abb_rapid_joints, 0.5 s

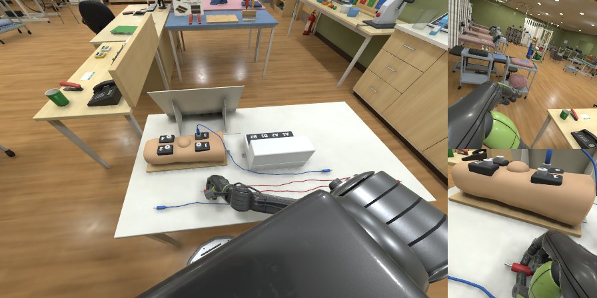R joints -5 35 -46 119 -13 -54 93, 350 -87 -3, 17 49 -86, 95 -32 0, 1, tips 18 34 106, 19 56 108, 7 43 69, -9 40 62, -21 39 56. L joints 23 105 20 126 66 -82 123, 421 410 588, 82 -18 -54, -31 -94 -16, 96, tips 15 12 123, 21 -106 124, 4 -106 125, -13 -107 122, -28 -104 102. Torso joints 468. Base. Head -27 53. Camera 86 -32 648, 54 -27 -80, -45 -89 0
T_ROB_R: MoveAbsJ [-5.1,34.9,-45.5,119.5,-13.2,-53.8,92.8], vmax, fine, tool0;
T_ROB_R: g_MoveTo 0.8;
T_ROB_R: Set_thumb [17.6,33.9,105.9];
T_ROB_R: Set_index [18.5,56.2,107.9];
T_ROB_R: Set_middle [6.5,43.2,69.2];
T_ROB_R: Set_ring [-9.5,40.1,61.7];
T_ROB_R: Set_little [-20.6,39.2,55.7];
T_ROB_L: MoveAbsJ [22.6,105.2,20.5,126.2,65.7,-81.8,122.8], vmax, fine, tool0;
T_ROB_L: g_MoveTo 96.0;
T_ROB_L: Set_thumb [15.0,12.0,123.1];
T_ROB_L: Set_index [21.1,-105.6,124.2];
T_ROB_L: Set_middle [4.0,-106.2,125.3];
T_ROB_L: Set_ring [-12.6,-106.9,121.5];
T_ROB_L: Set_little [-28.2,-104.4,102.2];
Set_torso [467.8];
Set_base [0.0,0.0,0.0];
Set_head [-27.0,53.0];

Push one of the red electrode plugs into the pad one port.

T_ROB_R: MoveAbsJ [-5.0,35.1,-45.4,120.6,-12.7,-54.7,92.5], vmax, fine, tool0;
T_ROB_R: g_MoveTo 0.0;
T_ROB_R: Set_thumb [19.6,50.0,97.0];
T_ROB_R: Set_index [22.5,40.3,97.9];
T_ROB_R: Set_middle [6.6,43.7,63.9];
T_ROB_R: Set_ring [-10.4,40.9,57.6];
T_ROB_R: Set_little [-21.0,40.2,52.0];
Set_base [-0.1,0.0,0.0];
